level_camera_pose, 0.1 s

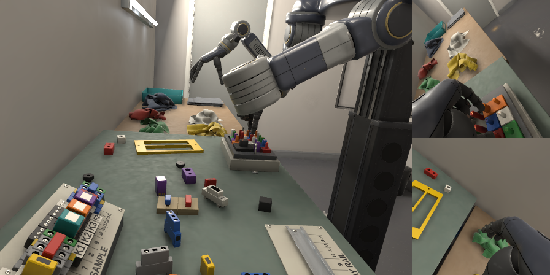R 14 104 1191, 0 100 0, -100 0 -6, 96, tips 15 -12 123, 21 106 124, 4 106 125, -13 107 122, -28 104 102. L 175 234 973, 0 100 0, 12 0 -99, 22, tips 15 -21 124, 17 -71 125, 7 -45 63, -10 -43 56, -22 -42 51. Base. Camera 1179, 2 28 96, 100 -8 0
R504526548500600500400500494096t500500500i500500500m500500500r500500500l500500500 L544559493500600500512500401022t500500500i500500500m500500500r500500500l500500500 B500500500

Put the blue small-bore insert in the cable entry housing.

L544559493500600500512500401024i499493501m500501501r500500501
